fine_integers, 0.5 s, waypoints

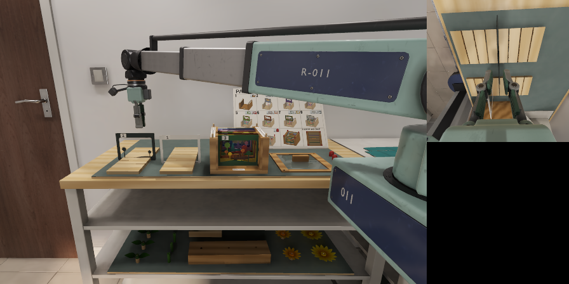R 639 -599 957, -1 1 -100, -3 -100 0, 21. Base. Camera 371 268 1108, -1 -97 -25, -100 1 -1
63889,-59918,95717,-31361,499,81,2100,0,0,0

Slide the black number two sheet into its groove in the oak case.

64186,-59986,92453,-31374,497,21,2100,-21,-3,1
